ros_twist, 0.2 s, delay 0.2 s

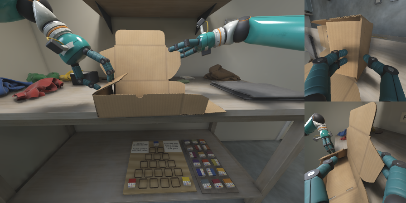R 653 -106 982, 22 93 -29, 94 -28 -20, 86, tips 0 -52 145, 12 52 146, -12 52 146. L 535 147 890, 2 -57 -82, -2 82 -57, 38, tips 0 28 146, 12 -27 146, -12 -27 146. Base. Camera 190 -3 964, 92 -3 -39, -4 -100 0

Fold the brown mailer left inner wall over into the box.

right_twist: {linear: {x: -0.125, y: -0.004, z: 0.012}, angular: {x: -0.10, y: -0.26, z: 0.03}}
right_gripper: {position: 0.086}
right_thumb: {thumb_x: 0.000, thumb_y: 0.000, thumb_z: 0.000}
right_index: {index_x: 0.000, index_y: 0.000, index_z: 0.000}
right_middle: {middle_x: 0.000, middle_y: 0.000, middle_z: 0.000}
left_twist: {linear: {x: 0.000, y: 0.000, z: 0.000}, angular: {x: 0.00, y: 0.00, z: 0.00}}
left_gripper: {position: 0.037}
left_thumb: {thumb_x: 0.000, thumb_y: 0.000, thumb_z: 0.000}
left_index: {index_x: 0.000, index_y: 0.000, index_z: 0.000}
left_middle: {middle_x: 0.000, middle_y: 0.000, middle_z: 0.000}
cmd_vel: {linear: {x: 0.000, y: 0.000}, angular: {z: 0.00}}
